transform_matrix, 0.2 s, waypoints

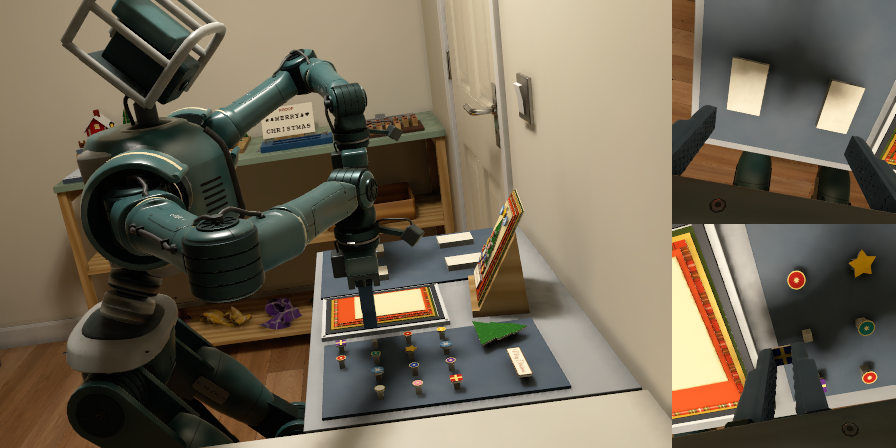R 366 -228 43, 0 2 -100, 0 -100 -2, 15. L 375 115 122, -1 0 -100, 0 -100 0, 110. Base. Camera 388 -1293 535, -5 95 -30, 99 0 -15
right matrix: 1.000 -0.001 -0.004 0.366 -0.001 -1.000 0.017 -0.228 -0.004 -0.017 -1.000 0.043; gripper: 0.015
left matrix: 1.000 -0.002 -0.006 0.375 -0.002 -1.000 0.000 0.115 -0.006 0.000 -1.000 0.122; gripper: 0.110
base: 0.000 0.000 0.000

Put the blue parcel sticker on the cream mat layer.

right matrix: 1.000 -0.001 -0.013 0.359 -0.001 -1.000 0.018 -0.176 -0.013 -0.018 -1.000 0.043; gripper: 0.010
left matrix: 1.000 -0.002 -0.006 0.375 -0.002 -1.000 -0.001 0.116 -0.006 0.001 -1.000 0.122
